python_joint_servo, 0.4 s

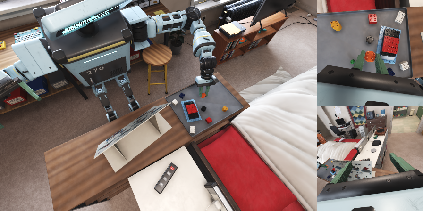R joints 57 79 20 141 -90 72 33, 387 -299 489, 86 39 -34, 42 -91 2, 110. L joints 113 89 -106 107 -94 51 -1, 458 489 102, 39 -14 -91, -33 -94 0, 30. Torso joints 443. Base. Camera 775 -24 896, -42 24 -87, 48 88 1
right.servo_j([0.995, 1.383, 0.346, 2.457, -1.575, 1.256, 0.577])
right.gripper.move(0.110)
left.servo_j([1.976, 1.554, -1.849, 1.869, -1.642, 0.895, -0.019])
left.gripper.move(0.030)
torso.move(0.443)
base.move(0.000, 0.000, 0.000)

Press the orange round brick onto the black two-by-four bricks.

right.servo_j([0.990, 1.376, 0.347, 2.459, -1.580, 1.260, 0.575])
left.servo_j([2.099, 1.318, -1.996, 1.879, -1.771, 0.871, 0.328])
left.gripper.move(0.000)
torso.move(0.444)
